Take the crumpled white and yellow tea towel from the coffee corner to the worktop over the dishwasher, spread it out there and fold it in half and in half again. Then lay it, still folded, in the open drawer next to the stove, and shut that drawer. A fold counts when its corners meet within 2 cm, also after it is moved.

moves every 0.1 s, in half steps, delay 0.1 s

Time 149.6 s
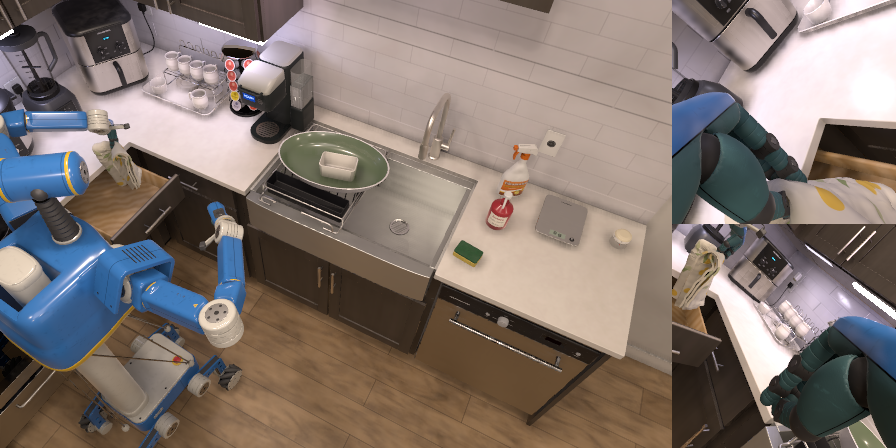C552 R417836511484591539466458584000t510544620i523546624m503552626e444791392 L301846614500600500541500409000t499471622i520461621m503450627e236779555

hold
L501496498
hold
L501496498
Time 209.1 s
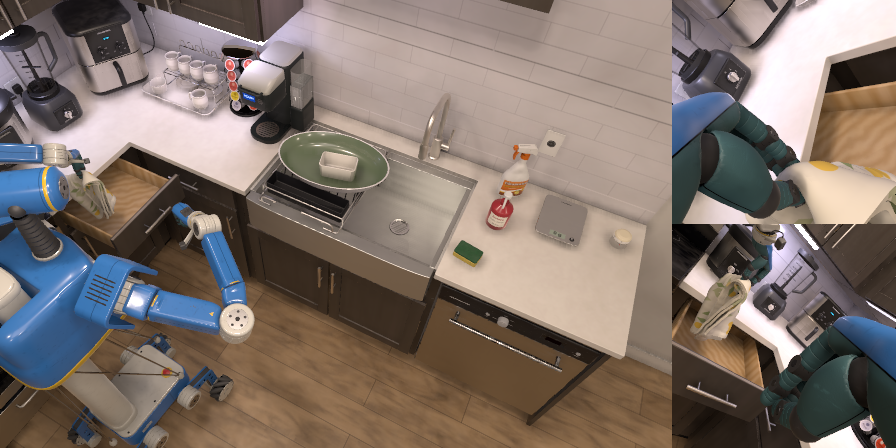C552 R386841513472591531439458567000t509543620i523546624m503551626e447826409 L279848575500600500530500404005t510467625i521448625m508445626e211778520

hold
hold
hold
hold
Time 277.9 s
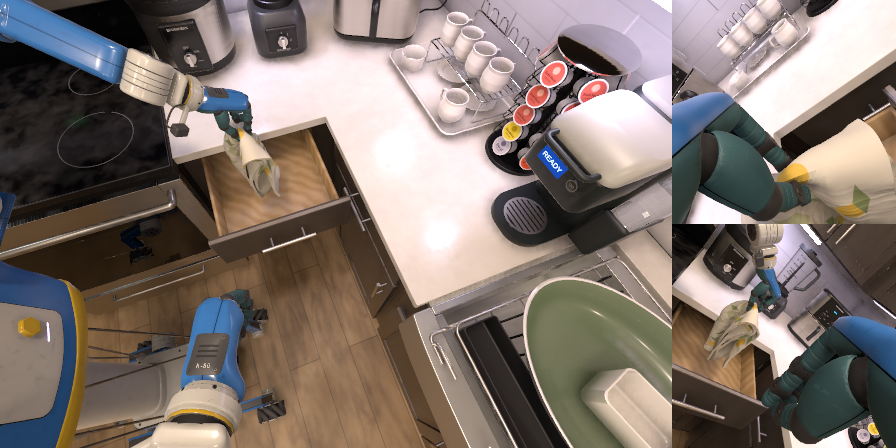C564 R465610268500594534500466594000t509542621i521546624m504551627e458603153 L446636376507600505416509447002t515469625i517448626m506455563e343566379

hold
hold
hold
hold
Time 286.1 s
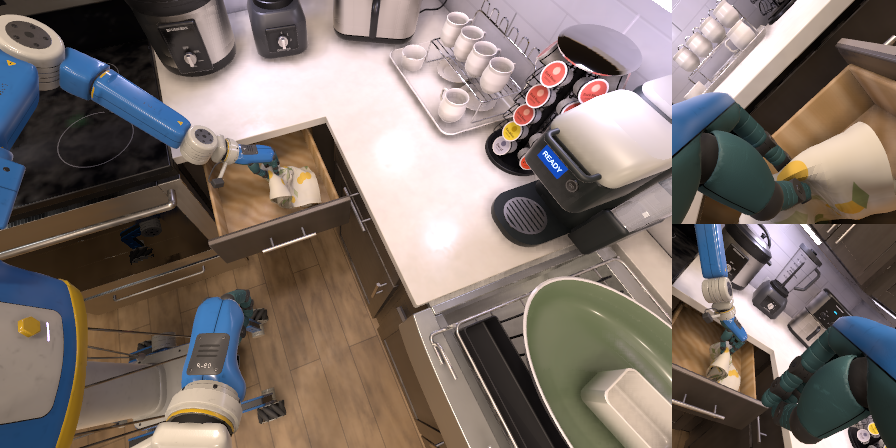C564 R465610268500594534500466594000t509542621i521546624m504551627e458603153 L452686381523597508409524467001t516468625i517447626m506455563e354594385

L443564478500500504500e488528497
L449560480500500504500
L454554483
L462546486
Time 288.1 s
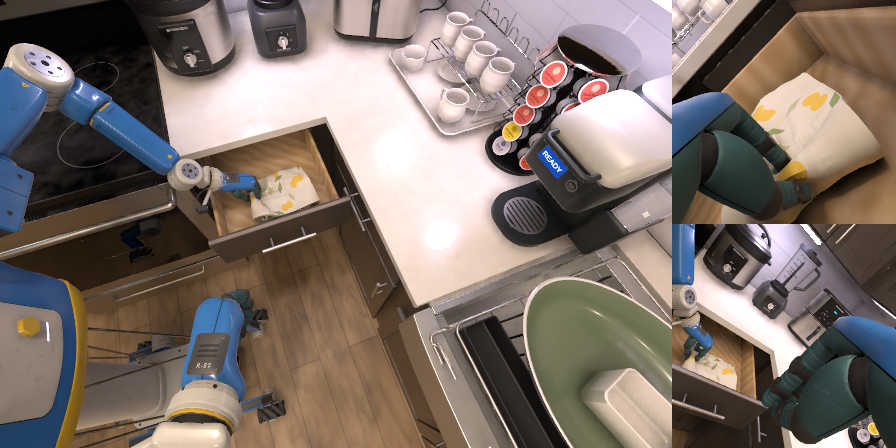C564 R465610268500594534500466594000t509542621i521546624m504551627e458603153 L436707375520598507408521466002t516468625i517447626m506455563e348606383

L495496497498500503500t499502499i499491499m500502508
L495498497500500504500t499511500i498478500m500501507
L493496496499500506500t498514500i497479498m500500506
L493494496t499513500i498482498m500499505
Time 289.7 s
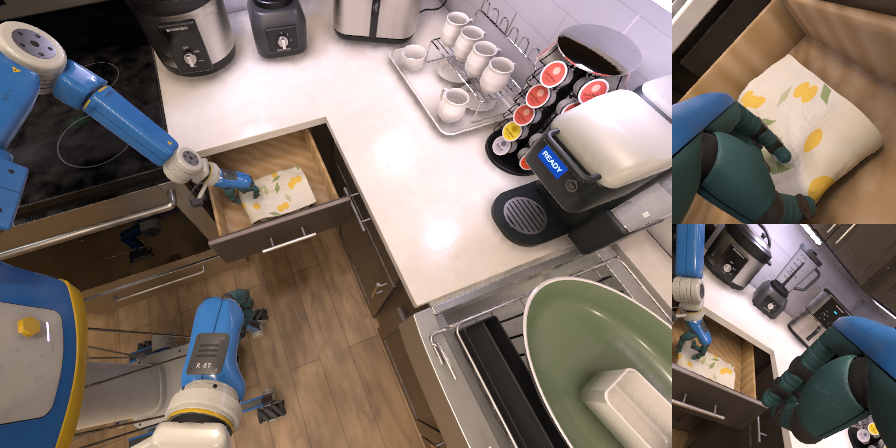C564 R465610268500594534500466594000t509542621i521546624m504551627e458603153 L429704373500600500406500465024t515481625i515425626m506457573e351596385

L481482493494500513500
L483476494496500514500
L487468494497496512500
L493456496495488511500
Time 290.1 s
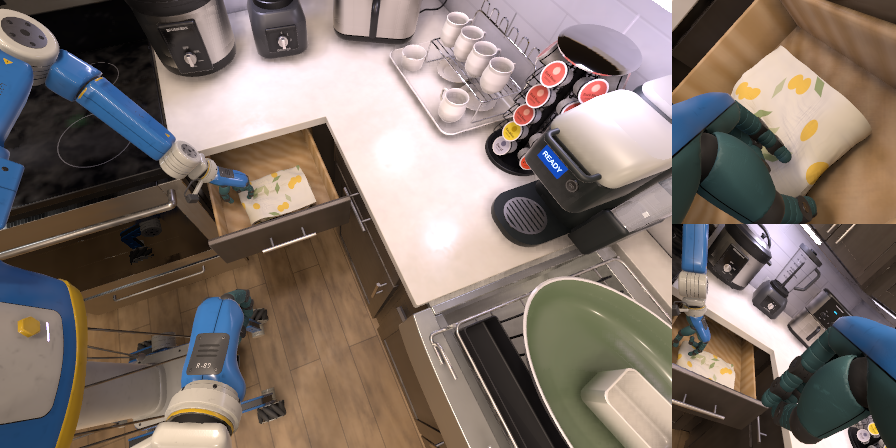C564 R465610268500594534500466594000t509542621i521546624m504551627e458603153 L425701372490599496407490465024t515480624i515426626m506457574e351591385

L498444496495482508500
L503434499495478508500
L508428503496478510500
L512426503496478510500
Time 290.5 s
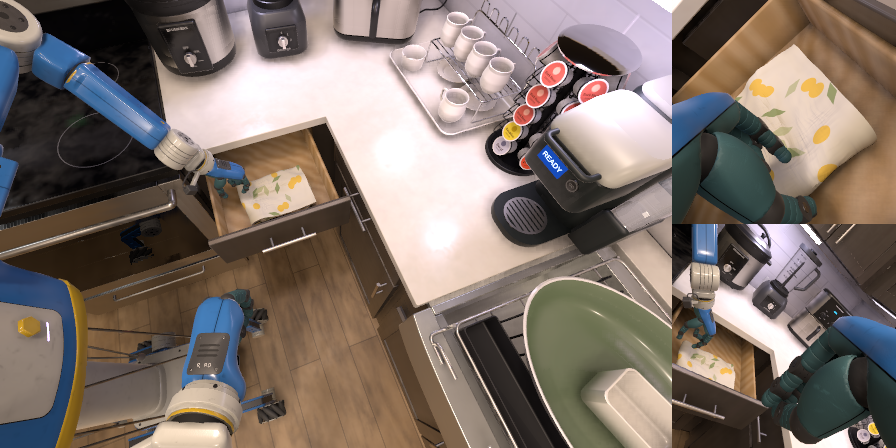C564 R465610268500594534500466594000t509542621i521546624m504551627e458603153 L424691371485598492412482456023t515480624i515426626m506457574e350584384

L514436504496480507500
L511448505497484505500
L506470501498490503500
L503486499
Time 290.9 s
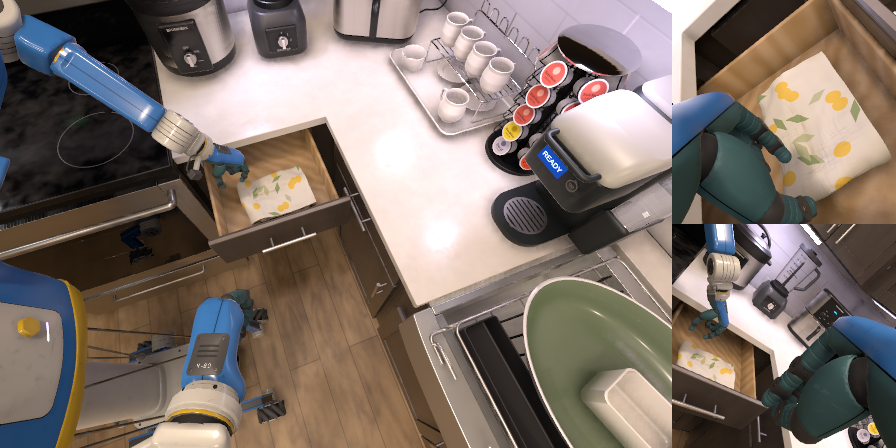C564 R465610268500594534500466594000t509542621i521546624m504551627e458603153 L427679372481597487420477445023t515480624i515426626m506457574e349578383

hold
hold
hold
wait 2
L499498497 B500499502
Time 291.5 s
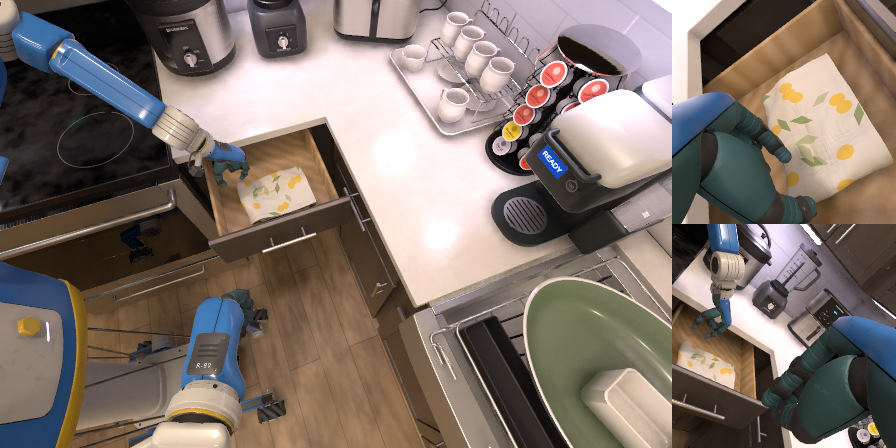C564 R465610268500594534500466594000t509542621i521546624m504551627e458603153 L427678372480597486421476444023t515480624i515426626m506457574e349578383

L502498497 B501499503
L502496497500502500500 B501499503
L505496496 B502499504
L503496495500502500500 B502498505
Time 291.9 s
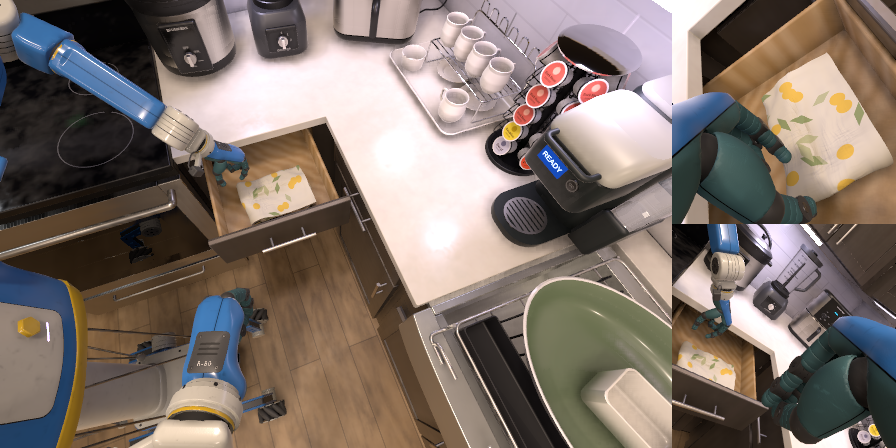C564 R465610269500594534499466594000t509542621i521546624m504551627e459603153 L427678372480597486421476443023t515480624i515426626m506457574e349578383

L504498493500502500500 B502498505
L506498494501504498500 B502498506
L506496494 B502498507
L506496494500504500500 B502497508
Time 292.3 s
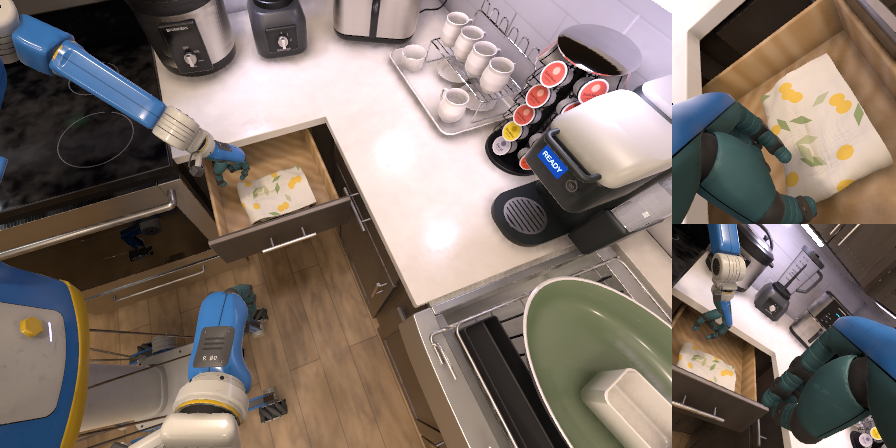C564 R466610270499594534498466594000t509542621i521546624m504551627e462603154 L427678372481597486421476444023t515480624i515426626m506457574e349578383

L507496493500504500500 B503497509
L508498491500504500500 B504497509
L510498492500504500500 B504497510
L510498492500504500500 B503496511
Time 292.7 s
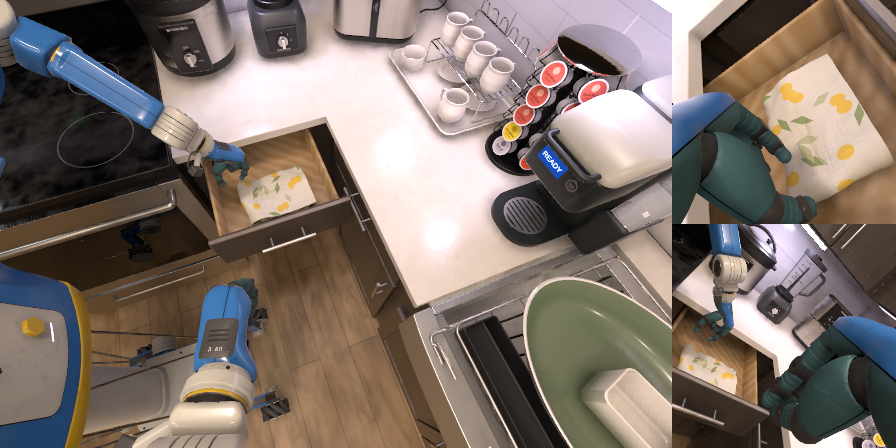C564 R467610272498594534495466594000t509542621i521546624m504551627e466603156 L427678372481597486421476444023t515480624i515426626m506457574e348579382

L510496492500506500500 B503496511
L509496489500506500500e515502502 B504496512
L512496489500506500500 B505496513
L515496491500506500500 B505495513
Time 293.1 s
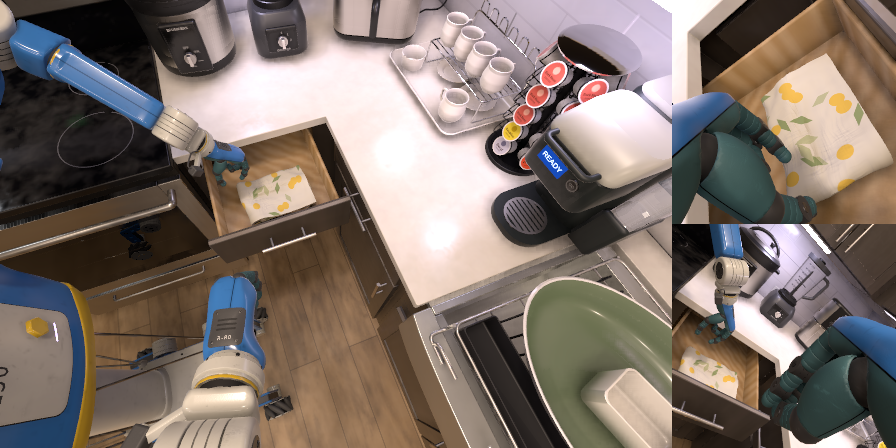C564 R468610275497594534492466594000t509542621i521546624m504551627e471603159 L427678372481597486421476444023t515480624i515426626m506457574e347580381

L515498491502506501500 B505495514
L515496488502506501500 B505495515
L513496487500506500500 B505495515
L515496488501508498500 B505494516
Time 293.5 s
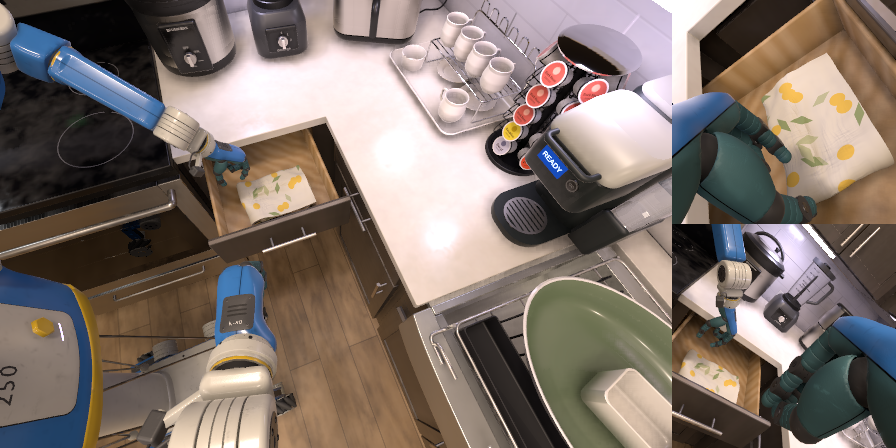C564 R469610278496594534488466593000t509542621i521546624m504551627e477603163 L427678372480597486421476444023t515480624i515426626m506457574e346581380

L516498489501508498500 B506494517
L517498487500508500500 B506494517
L517496487500508500500 B506494518
L517496487500508500500 B506494518
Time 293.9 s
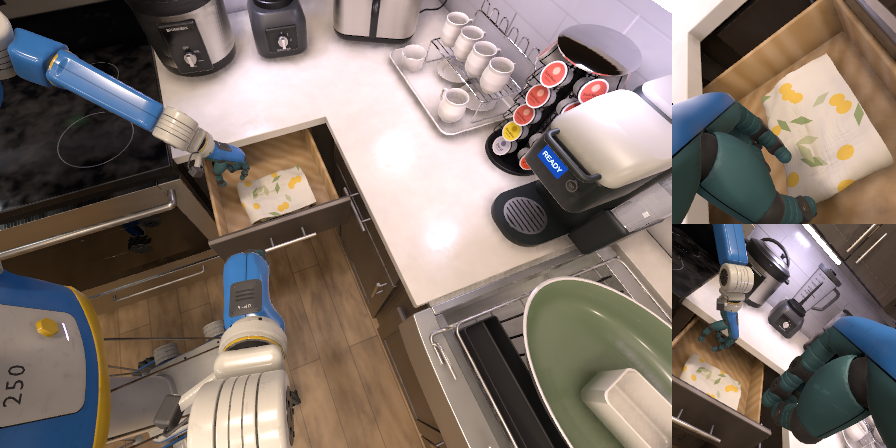C564 R470610282494594533483466593000t509542621i521546624m504551627e484603167 L427678372481597486421476444023t515480624i515426626m506457574e345583378

L518496486500508500500 B507494519
L518498486500508500500 B507493520
L520498487500508500500 B507493520
L521496485500510500500 B507493520
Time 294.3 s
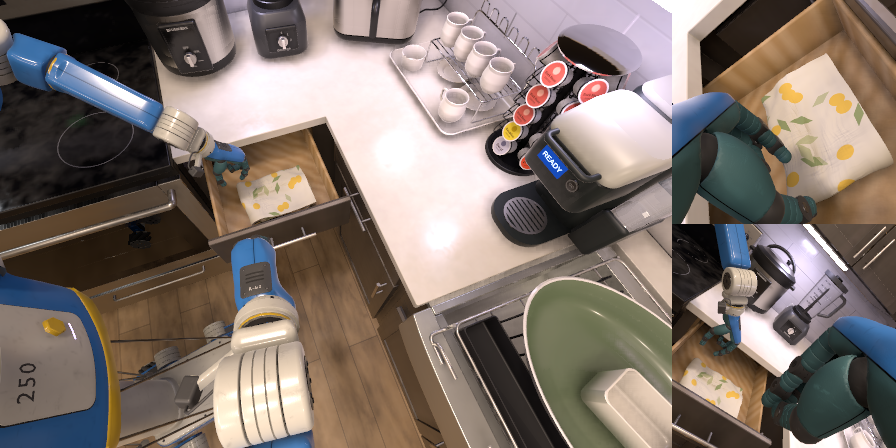C564 R472610287492594533478466591000t509542621i521546624m504551627e492603173 L427678372480597486421476444023t515480624i515426626m506457574e344585376

L521496485500510500500 B507493520
L520498484500510500500 B507493521
L520498484500510500500 B508493522
L521496485501510498500 B508492522
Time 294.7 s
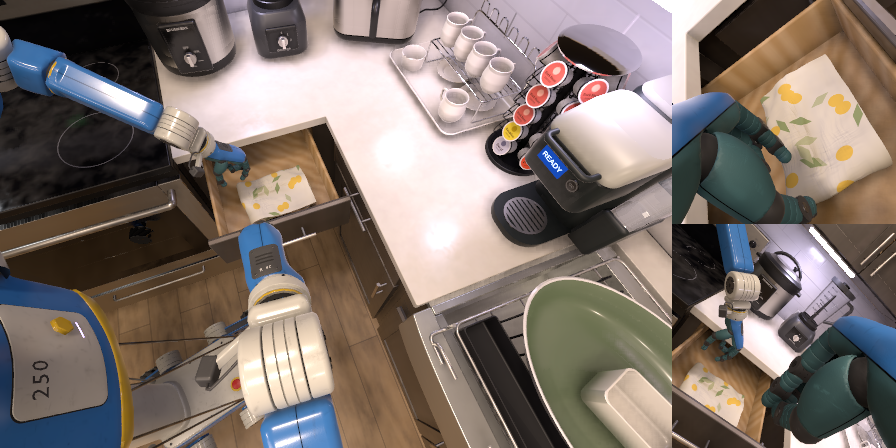C564 R473610292490594532472466590000t509542621i521546624m504551627e501603180 L427678372480597486421476444023t515480624i515426626m506457574e343587374

L523496486501510498500 B508492522
L524496484500510500500 B508492523
L522496483500510500500 B508492523
L523498482500510500500 B508492523
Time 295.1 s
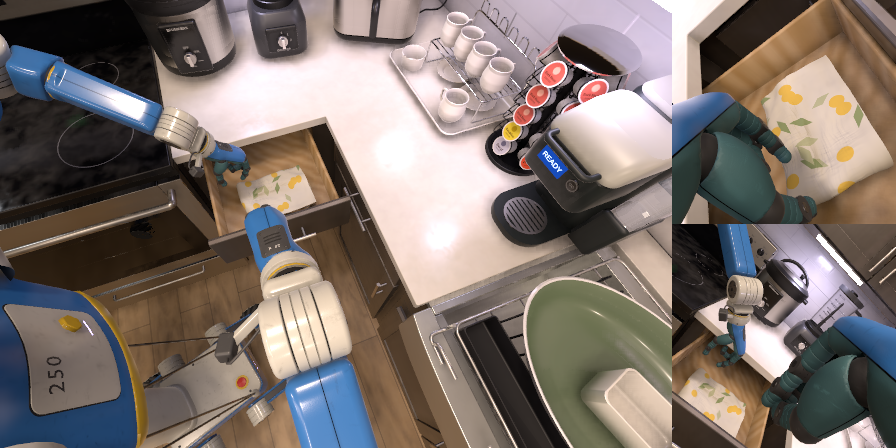C564 R474610298488594532466466588000t509542621i521546624m504551627e509603188 L428677372481597486421476444023t515480624i515426626m506457574e342589372

L523498482500510500500 B508492524
L523498482500510500500 B508492524
L522498483500512500500 B508492524
L524496484500512500500 B508492524
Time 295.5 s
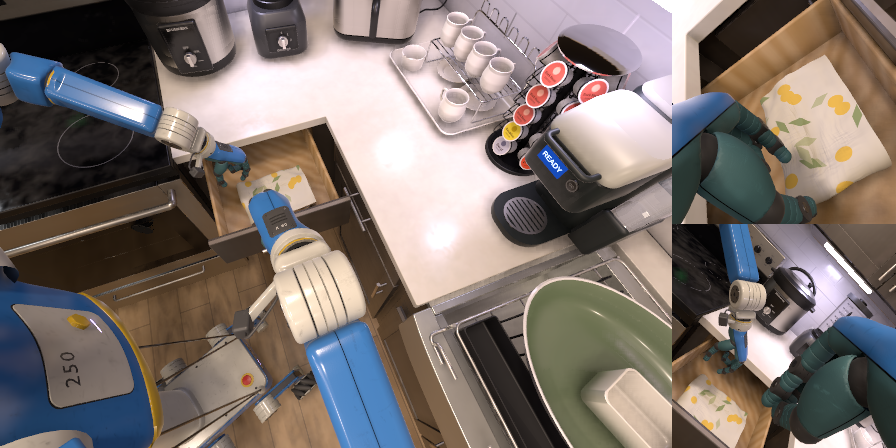C564 R474610304485594531460466585000t509542621i521546624m504551627e518603197 L428678372480597486421476444023t515480624i515426626m506457574e341591369

L524496484500510500500 B509492524
L525496483500510500500 B509491525
L525498483500510500500 B508491525
L525498483500512500500 B508492525
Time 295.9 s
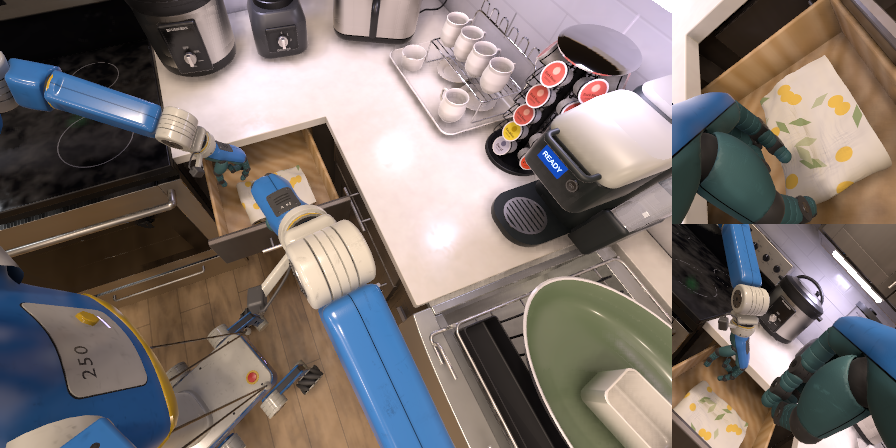C564 R474610310483594529453466582000t509542621i521546624m504551627e525603207 L428678372480597486421476444023t515480624i515426626m506457574e340593367

L524496480501512498500e524502508 B509492525
L523496482501512498500 B509491525
L525498483500512500500 B509491525
L525498483500510500500 B509492525
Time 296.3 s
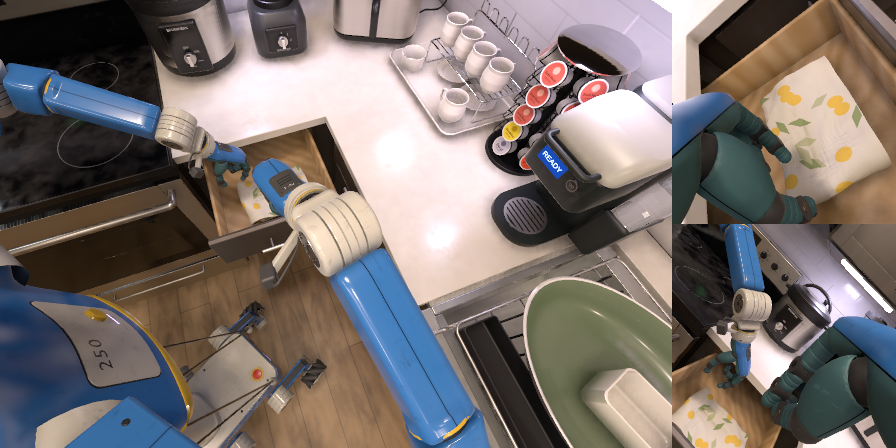C564 R473610317481594528447466578000t509542621i521546624m504551627e533603218 L428678372481597486420476444023t515480624i515426626m506457574e339593364

L525498483500510500500 B509492524
L522498483500512500500 B508491525
L522496483500512500500 B508491525
L523496482500510500500 B509492525
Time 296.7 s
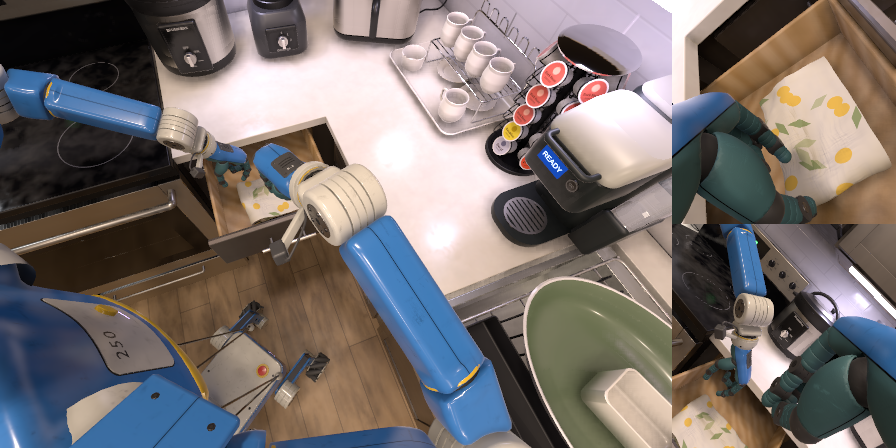C564 R473610323479594526441466573000t509542621i521546624m504551627e539603229 L428678372480597486420476445023t515480624i515426626m506457574e339595362

L525496483500510500500 B509492524
L526498485500510500500 B508492524
L525498483500512500500 B508492525
L523498482500512500500 B508492524
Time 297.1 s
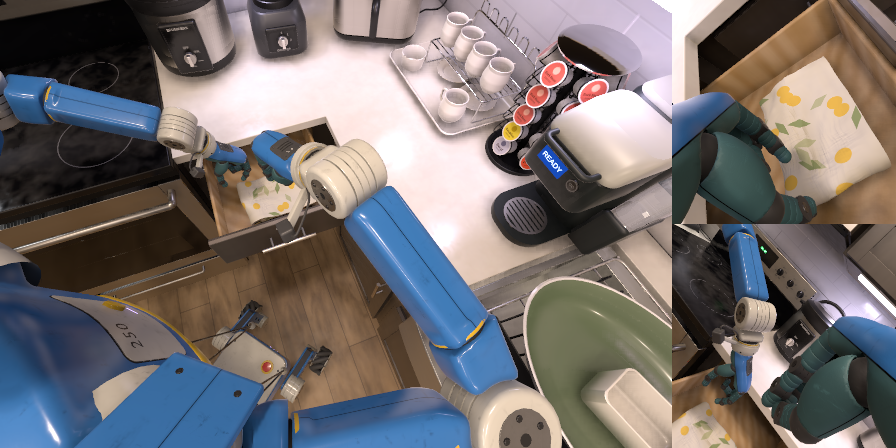C564 R471610329477594525436466569000t509542621i521546624m504551627e545603240 L428678372480597486420476445023t515480624i515426626m506457574e339597360

L523498482500510500500 B509492524
L522498483500510500500 B508492523
L524498484501510498500 B508492523
L522496483501510498500 B508492523
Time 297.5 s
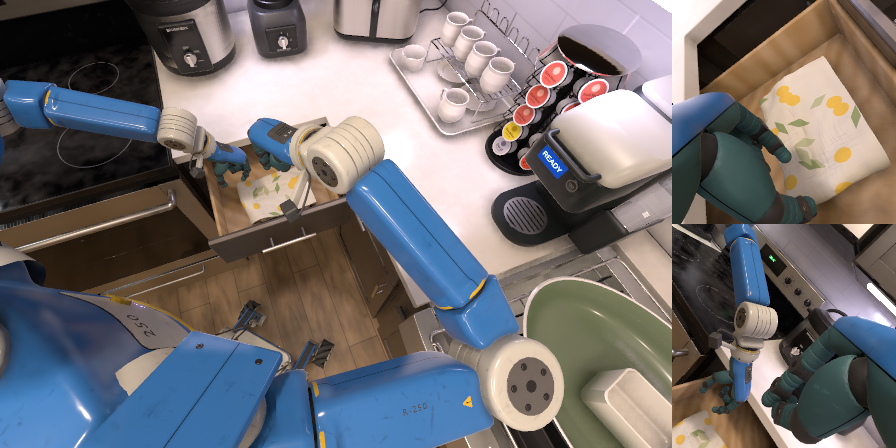C564 R469610335475594523431466564000t509542621i521546624m504551627e549603252 L428678371480597486420476445023t515480624i515426626m506457574e339598357

L522496483500510500500 B508492523
L522496483500510500500 B508492522
L521498485500510500500 B508492522
L521498485500510500500 B507493522
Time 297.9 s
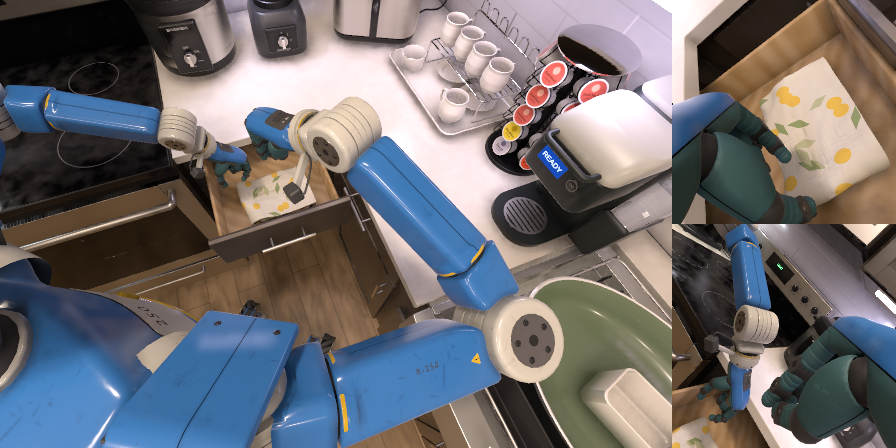C564 R467610341473594521427466559000t509542621i521546624m504551627e553603263 L428678371480597486420476445023t515480624i515426626m506457574e339599355

L521498485500510500500 B507493521
L520496484500510500500 B507493520
L518498486500510500500 B507493520
L518498486500508500500 B507493520
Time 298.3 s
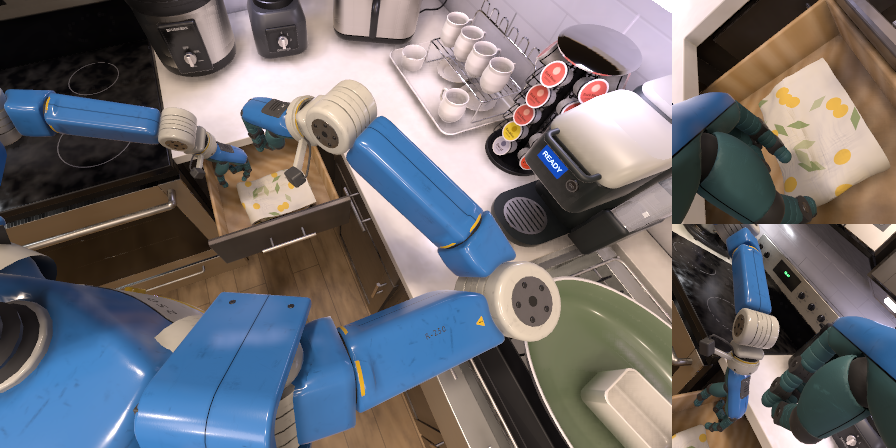C564 R465610346472594519423466554000t509542621i521546624m504551627e555603274 L429678371480597486420476445023t515480624i515426626m506457574e339601353

L518498486500508500500e516500508 B507493519
L520496487500508500500e518498509 B506494518
L517496487500508500500e516500508 B506494518
L516498486500508500500e516502508 B506494518
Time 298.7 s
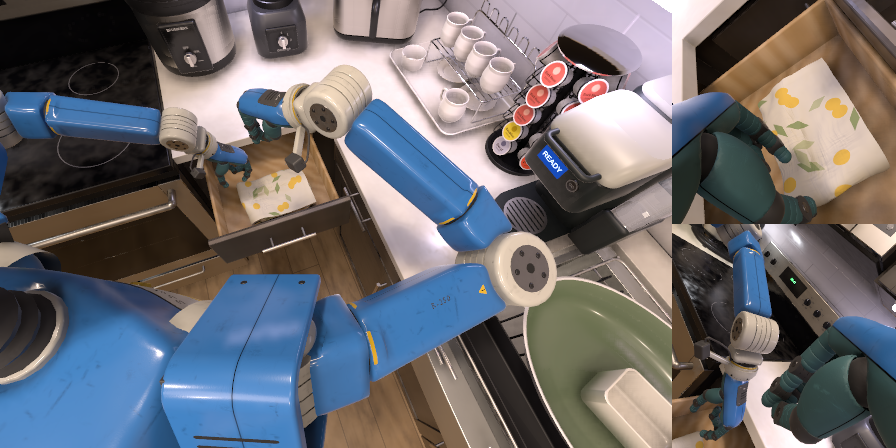C564 R462610350471594518420466549000t509542621i521546624m504551627e557603284 L429678371480597486420476445023t515480624i515426626m506457574e339601352

L516498486500508500500 B506494517
L516498489500508500500 B506494517
L516498489500506500500 B506495516
L516496489500506500500 B505495515
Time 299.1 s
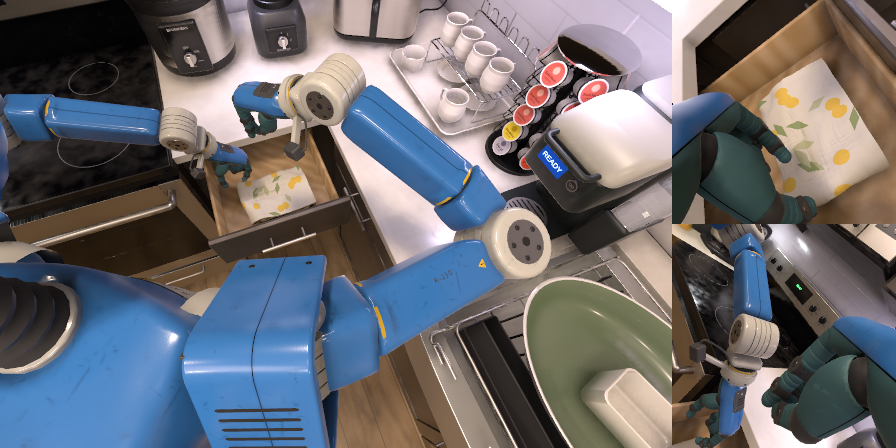C564 R460610354470594516417466545000t509542621i521546624m504551627e558603293 L429678371480597486420476445023t515480624i515426626m506457574e340601350

L514496490501506498500 B505495515
L512496489501506498500 B505495514
L512498489500506500500 B505495513
L511498490500506500500 B504496513
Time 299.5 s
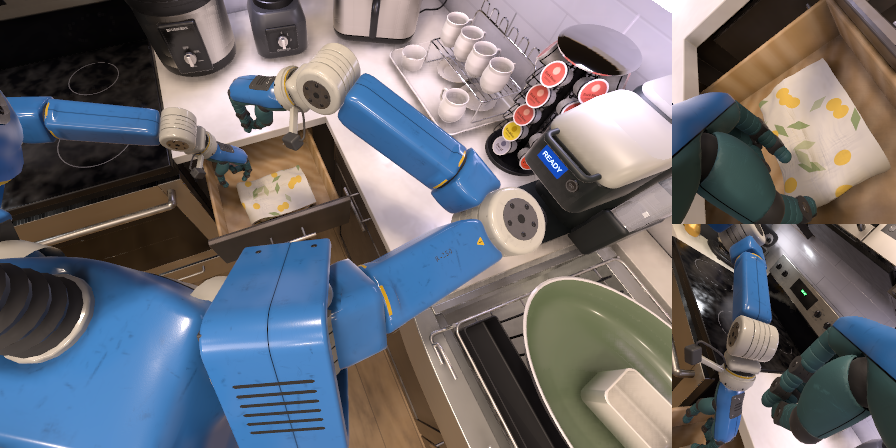C564 R457610357469594515415466541000t509542621i521546624m504551627e558603301 L429678371481597487420476445023t515480624i515426626m506457574e340602349

L513498491500506500500 B504496512
L511498490500506500500 B504496511
L510498492500504500500 B504496511
L510498492500504500500 B503497510
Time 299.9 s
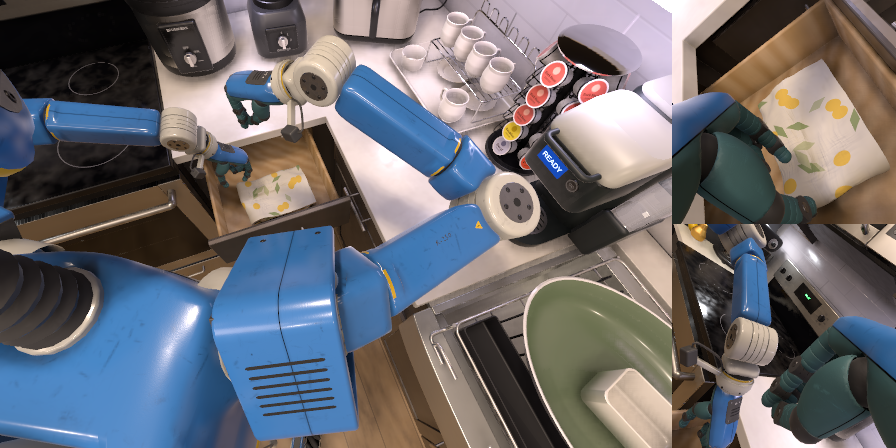C564 R455610360469594514414466538000t509542621i521546624m504551627e558603307 L429678371480597487420476446023t515480624i515426626m506457574e340602348

L510496492500504500500 B503497509
L508496491500504500500 B503497508
L507498493500504500500 B503497508
L506498494 B502498507
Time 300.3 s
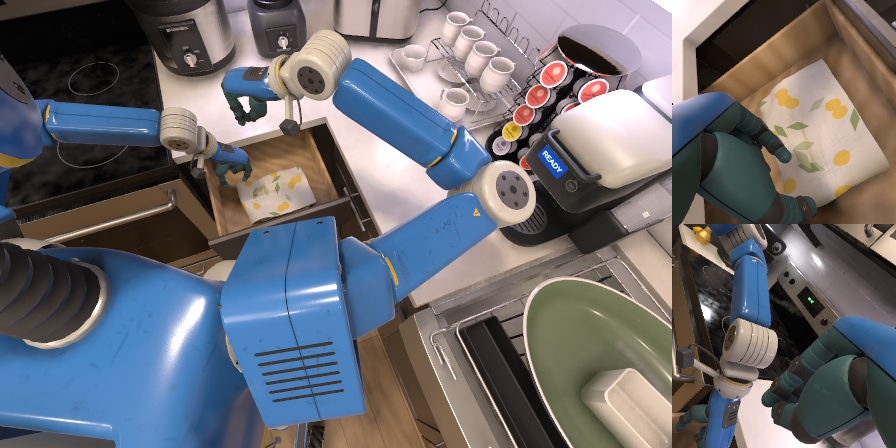C564 R454610361468594513413466535000t509542621i521546624m504551627e558603312 L429677371480597486420476445023t515480624i515426626m506457574e340603348

L505498496500502500500 B502498506
L503496495500502500500 B502498505
L503496495 B502498505
L503498495501502498500 B501499504
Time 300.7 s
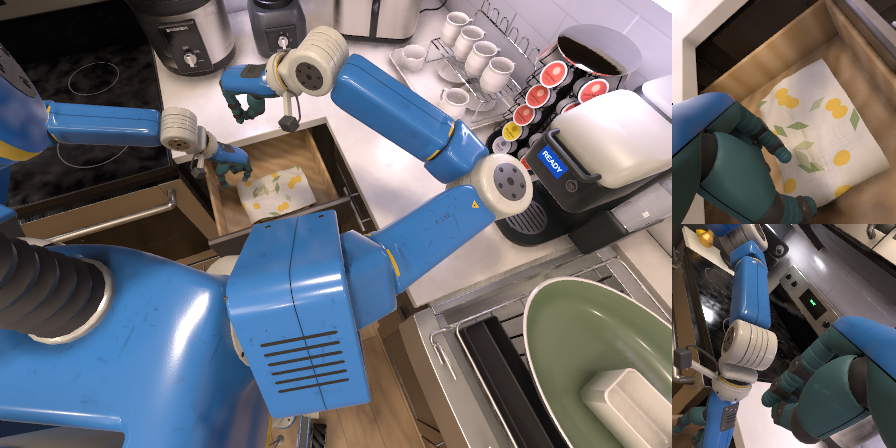C564 R453610363468594512412466533000t509542621i521546624m504551627e558603315 L429678371480597486420476445023t515480624i515426626m506457574e340603347

L503498495 B501499503
L500498496500502500500
B500499501
L501498498
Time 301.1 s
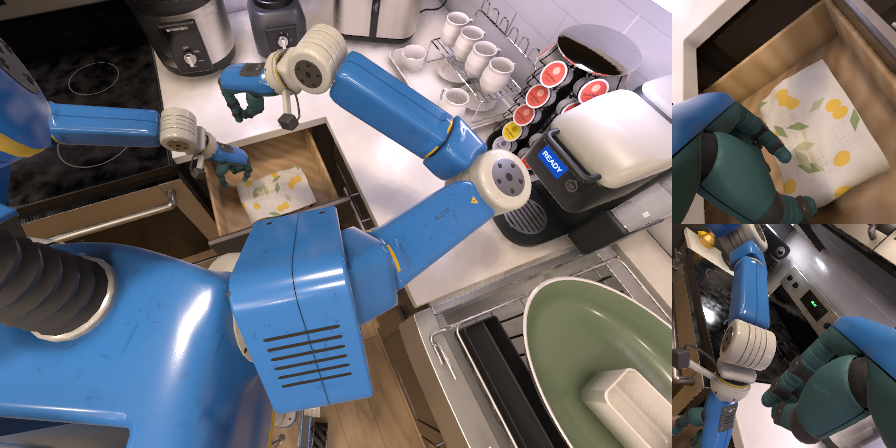C564 R452610363468594512412466533000t509542621i521546624m504551627e558603317 L429678371480597487420476446023t515480624i515426626m506457574e340603347

hold
hold
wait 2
Lt500502501i500497501m500500503
Lt500510501i501487501m499500515
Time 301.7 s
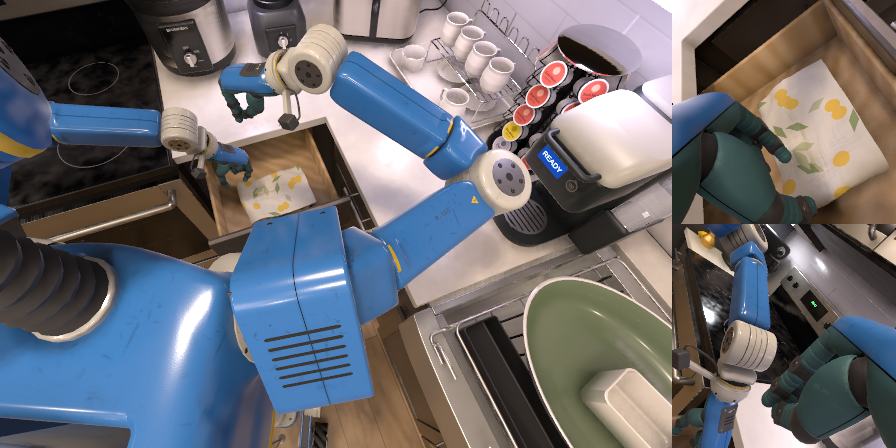C564 R452610363468594512412466532000t509542621i521546624m504551627e558603317 L429678371480597486420476446023t515480624i515426626m506457574e340603347

Lt500522501i502480501m498483539
Lt500528498i505473498m498451547
Lt500523497i502480497m499439535
Li504488497
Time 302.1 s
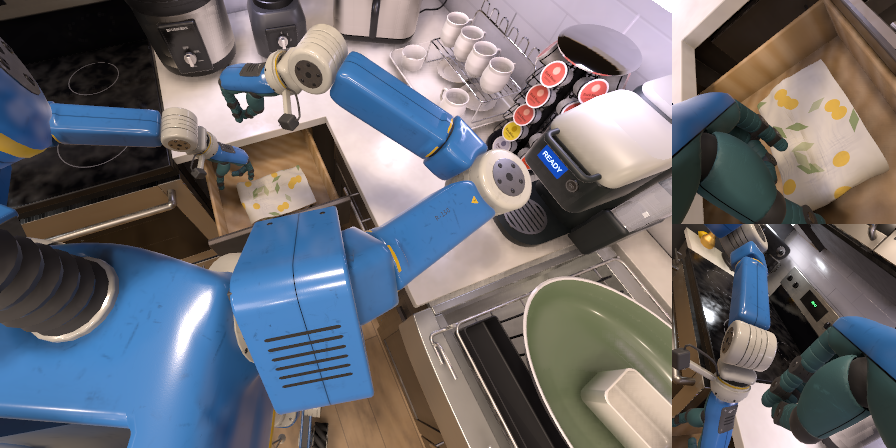C564 R452610363468594512412466532000t509542621i521546624m504551627e558603317 L429678371480597486420476446060t515499626i517406627m505443612e340603347

Li502496499m500476501
hold
hold
hold
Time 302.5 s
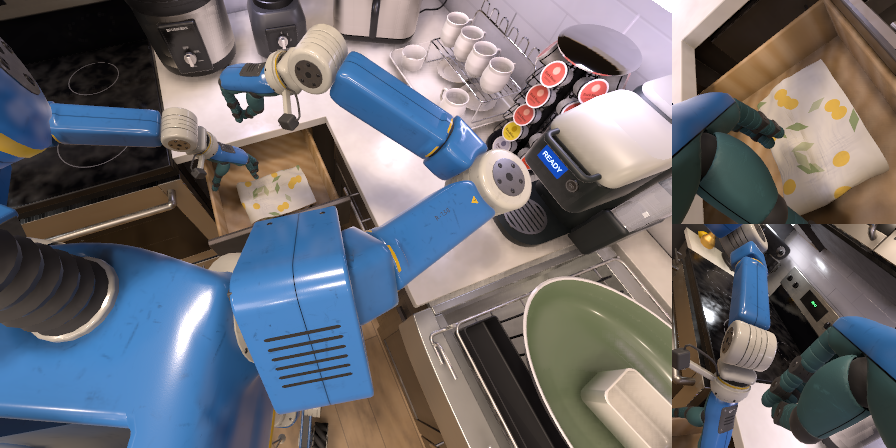C564 R452610363468594512412466532000t509542621i521546624m504551627e558603317 L429678371480597486420476446096t515512623i521395624m504395626e340603347

R497518498500494496500 L498500503501502498500t500494501i500503501m500503500
R497542498498486492500t499496501i501506502m500503500 L496502510503506495500t500483501i500512501m500512499
R494566499499478487500t499484502i501519503m499513501 L494504517504508493500t500484501m500511500
R491582499498472485500t498475501i502526502m500522500 L493506522506510490500t500487500i500512500m500512500
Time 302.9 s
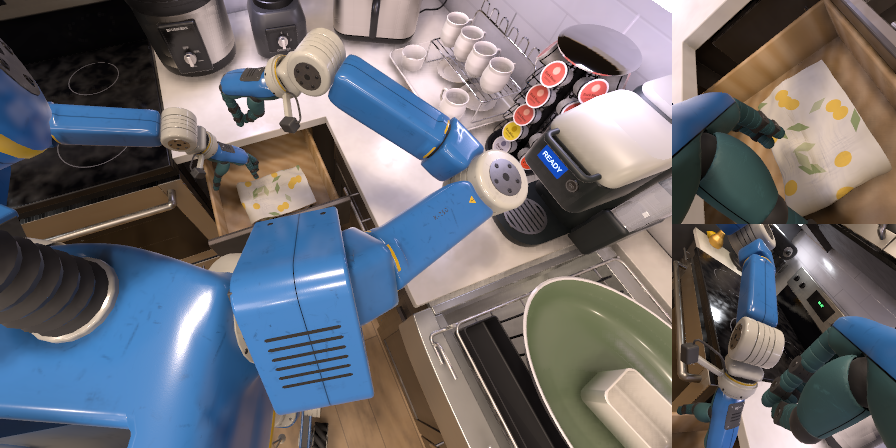C564 R452614363470595510410468529000t509542621i521546624m504552627e557604317 L429678372481597488418477447092t515506624i521399625m504398625e340603346

R491592499497470482500t501477501i500521500m500523500 L491506525506512490500t500487500i500511500m500512500
R491594499497470482500t503486500i499517498m501514498 L491506525506512490500t500492500i500512500m500512500
R490596496500470481500t504494501i499509499m501507499 L492508524505512489500t500491500i500511500m500512500
R489598495500470481500t504498501 L493510522506512490500t500494500i500501500m500501500
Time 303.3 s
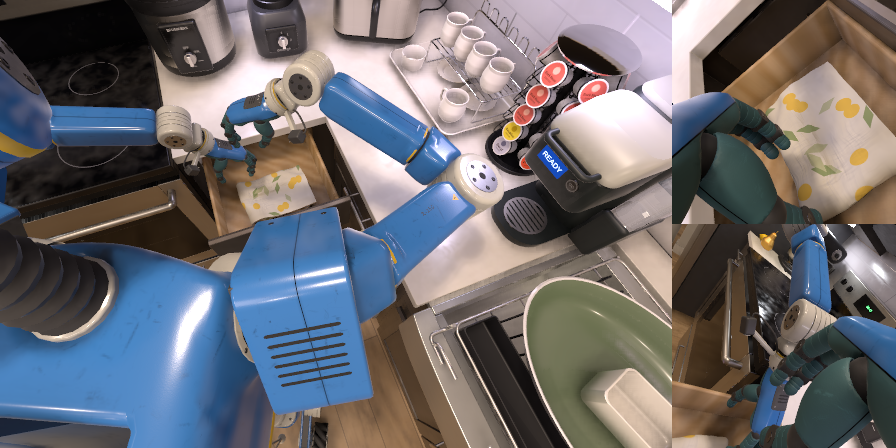C564 R451633363480598503403480510041t509517622i522572626m503575626e552612321 L428680377487599493413485453060t515489624i521415626m504414625e338604345

R484600495500470481500m500501500 L493512519506510490500t501482498i500507500m500503500
R480600494499474483500t502500501 L494514517506508490500t500498500i500503500m500502500
R475602494501476484500t502501501 L494518513504506490500t501487498i500514498m500509499
R474602493502478485500 L496522510504506493500t500507501i500501500m500504500
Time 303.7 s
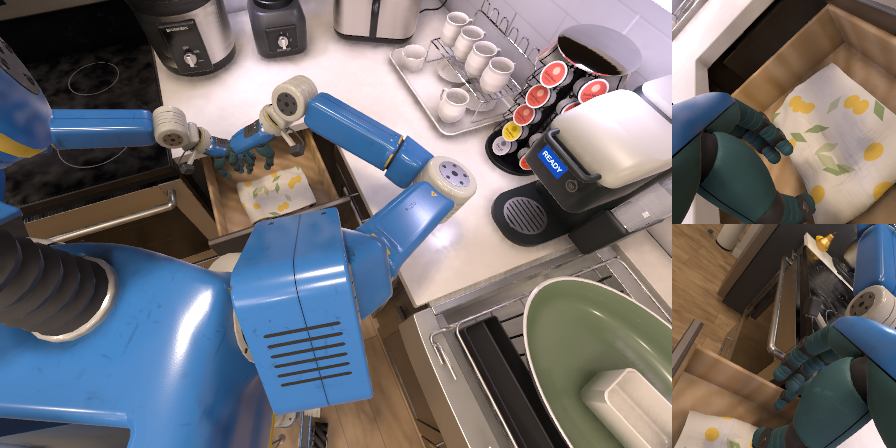C564 R449653362492600500401492490047t512515623i521577625m504577626e545619326 L427683382494600497409493459041t515476623i521422626m504419625e336606343

R472600492504480486500e457530520 L497522508504506493500
R470600491504482486500t501500500 L499524506504506493500
R469596493504484486500 L500524504503504492500
R472592492503484488500 L500522504503504492500t500502500
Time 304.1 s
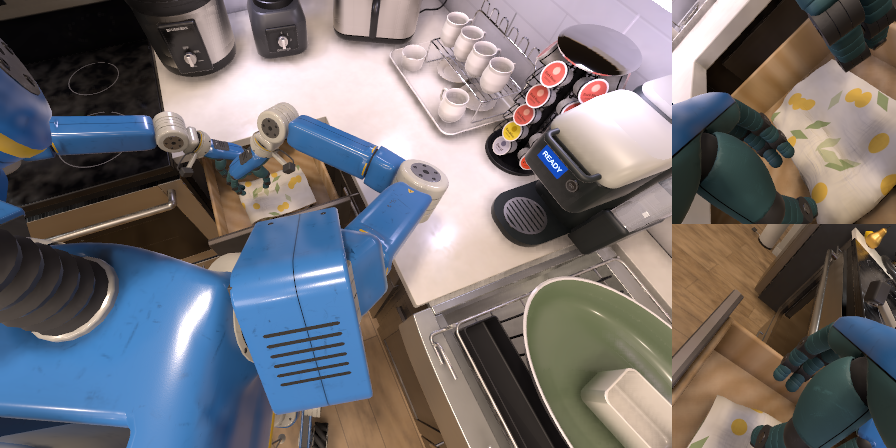C564 R443675361502600501403502475046t514516624i521577625m504577626e536626330 L427688384499600500407499463043t515482624i521424626m504423625e335609342

R478576493504486490500 L500518504503504495500
R484556495504490493500 L501512503502504497500
R490526496502494497500
R498508496
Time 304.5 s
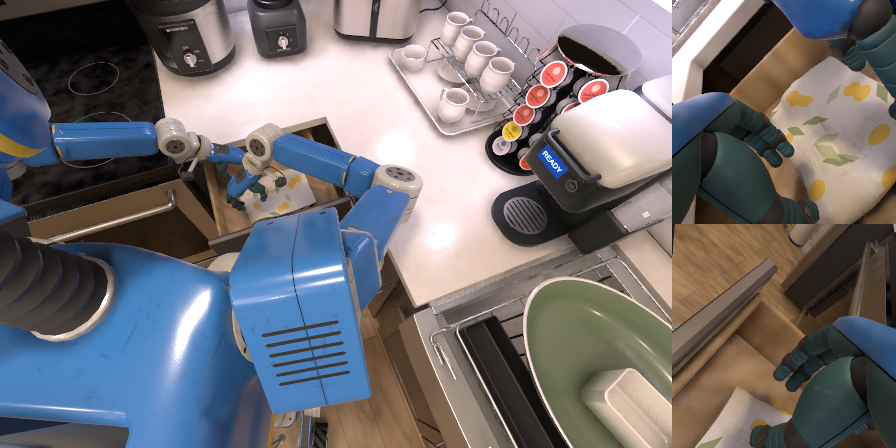C564 R439691361509600503406510466046t514516624i521577625m504577626e527632331 L427692386503600501406503465045t515484624i521423626m504423625e336612341

hold
hold
R496514495502498497500 L492514497503496495500
R493532493503496495500 L482534498506494487500
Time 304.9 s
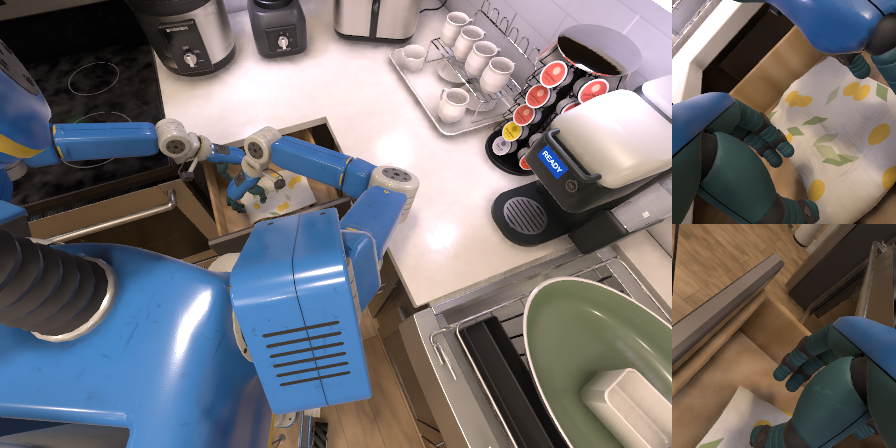C564 R438693360510599504407510465046t514516624i521577625m504577626e526633332 L427692386503600501406504466046t515484624i521423626m504423625e336613341

R488548490503494492500 L476550497506494483500
R486554492504494490500 L476554497508494484500e489532476
R490550494 L482552498505494489500
R496542495502498497500 L492544497504496493500
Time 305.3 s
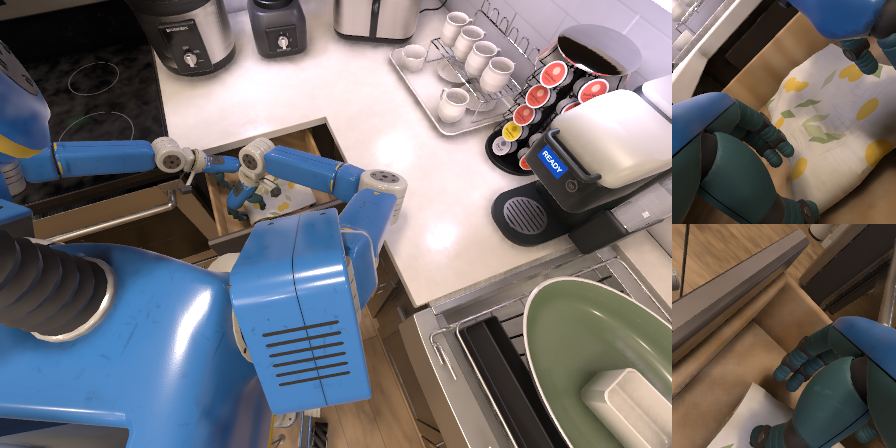C564 R436703359515599506409516462046t514516624i521577625m504577626e522636332 L422703386514599506409515462046t515484624i521423626m504423625e333618336

R500538496 L499536497
R502532497 L502530497500500500500
R501518498 L499520497
Rt501500501 L495516497
